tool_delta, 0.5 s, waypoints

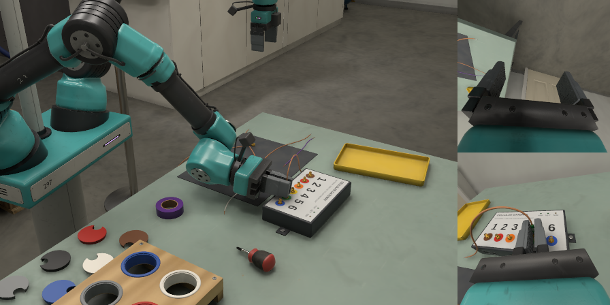R 111 620 1002, 91 12 -40, -40 -1 -92, 7. L 100 482 1624, 0 100 0, 43 0 90, 94. Camera 684, -1 47 88, 100 2 0

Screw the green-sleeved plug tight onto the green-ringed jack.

R499498499424499510515 L500500500
